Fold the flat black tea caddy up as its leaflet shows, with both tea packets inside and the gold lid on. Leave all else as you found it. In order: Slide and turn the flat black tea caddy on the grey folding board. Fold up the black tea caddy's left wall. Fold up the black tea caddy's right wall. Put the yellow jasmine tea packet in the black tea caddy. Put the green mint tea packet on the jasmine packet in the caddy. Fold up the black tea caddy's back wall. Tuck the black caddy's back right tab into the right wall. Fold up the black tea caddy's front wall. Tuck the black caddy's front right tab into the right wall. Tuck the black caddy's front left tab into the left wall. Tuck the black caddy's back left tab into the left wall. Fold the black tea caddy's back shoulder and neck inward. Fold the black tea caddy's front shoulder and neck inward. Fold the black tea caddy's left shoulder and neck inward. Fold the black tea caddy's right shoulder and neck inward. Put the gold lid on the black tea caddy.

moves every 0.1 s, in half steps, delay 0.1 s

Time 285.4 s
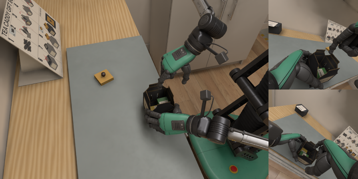C550 R532645375501600500403501474044t516508624i515588626m506544574r490540566l478539560e558596468 L524665365481556581597501523093t515509624i521401625m504402625r488402622l472407608e634626298

R500512500t500516500i500489500
R500512500i500488500
R500512500t500509500i500488500
R500510500t500508500i500488500
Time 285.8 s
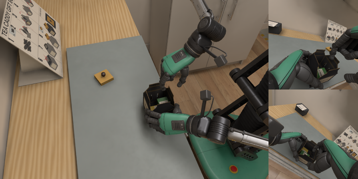C550 R532647375501600500403501474021t515523624i515574626m506544574r490540566l478539560e558598468 L524665365481556581597501523093t515509624i521401625m504402625r488402622l472407608e634626298

R498508501t500509500i500488500
R498508501t499510500i500488500
R500508500t500503499i500495499l501500499
R500506500t500499500i500498500l501500500
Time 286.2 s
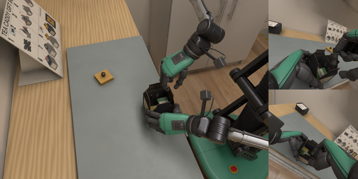C550 R532649375501600500403501474004t515533624i515560626m506544574r490540566l478539560e558598468 L524665365481556581597501523093t515509624i521401625m504402625r488402622l472407608e634626298

R500506500t500501500i500499500
R500506500t500504499i501495499m500500499l500500499
R499508498t500501500i500498500m500499500l500499500
R499508498t500501500i500499500
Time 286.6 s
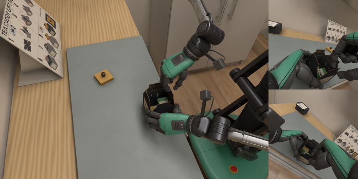C550 R532650375501600500403501474001t515535624i516557625m507544574r490540566l479539559e559599467 L524665365481556581597501523093t515509624i521401625m504402625r488402622l472407608e634626298

R500506500t500504499i500496499m500500499r500500499l500500499
R500506500t500499500i500499500m499500500r500500501l500501500
Rt500503499i500496499m500500499r500500499l500500499
Rt500506498i501494498m500500497r500500497l501500498
